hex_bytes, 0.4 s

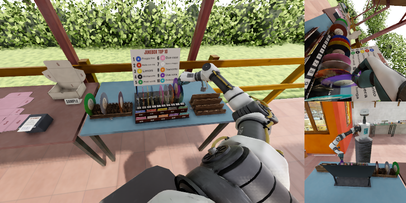R 213 449 642, -21 85 48, -94 -31 14, 0, tips 14 42 124, 17 52 125, 7 45 63, -10 43 56, -22 41 51. Base. Head -32 43. Camera 680, 1 70 71, 100 -1 0

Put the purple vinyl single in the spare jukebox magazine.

8647A48DD800800800FFF800800800800800800800800800800800800800800800800800800800800
